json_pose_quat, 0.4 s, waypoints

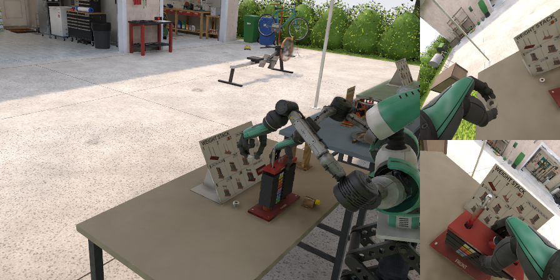R 500 26 202, -3 7 -100, 99 -14 -4, 45, tips 15 14 125, 21 78 126, 4 71 124, -12 75 122, -28 76 109. L 537 342 363, 0 0 -100, -100 0 0, 20, tips 15 -30 124, 24 -64 126, 6 -65 125, -10 -43 56, -22 -42 51. Base. Camera 176 1552 907, 37 -85 -37, -91 -42 5
{"right": {"position": [0.500, 0.026, 0.202], "rotation": [0.035, -0.756, -0.653, -0.012], "gripper": 0.045, "thumb": [0.015, 0.014, 0.125], "index": [0.021, 0.078, 0.126], "middle": [0.004, 0.071, 0.124], "ring": [-0.012, 0.075, 0.122], "little": [-0.028, 0.076, 0.109]}, "left": {"position": [0.537, 0.342, 0.363], "rotation": [0.001, -0.707, 0.708, -0.001], "gripper": 0.020, "thumb": [0.015, -0.030, 0.124], "index": [0.024, -0.064, 0.126], "middle": [0.006, -0.065, 0.125], "ring": [-0.010, -0.043, 0.056], "little": [-0.022, -0.042, 0.051]}, "base": [0.000, 0.000, 0.000]}

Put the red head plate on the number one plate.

{"right": {"position": [0.500, 0.026, 0.196], "rotation": [0.036, -0.757, -0.653, -0.009], "gripper": 0.052, "thumb": [0.015, 0.011, 0.125], "index": [0.021, 0.083, 0.126], "middle": [0.004, 0.078, 0.125], "ring": [-0.012, 0.080, 0.122], "little": [-0.028, 0.082, 0.109]}, "left": {"position": [0.538, 0.341, 0.364], "rotation": [-0.001, -0.706, 0.708, 0.001], "gripper": 0.006, "thumb": [0.015, -0.039, 0.121], "index": [0.024, -0.059, 0.124], "middle": [0.006, -0.059, 0.123], "little": [-0.021, -0.041, 0.052]}, "base": [0.000, -0.001, 0.000]}
